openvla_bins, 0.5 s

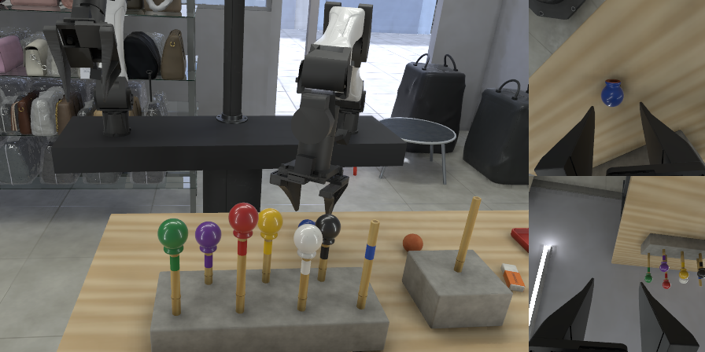R -308 -140 795, 10 87 -48, 99 -2 16, 58. L 88 60 833, -12 96 27, 90 22 -39, 58. Camera 1252, 5 -91 -41

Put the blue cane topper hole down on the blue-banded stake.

128 128 129 129 127 127 197 122 147 137 129 126 134 197
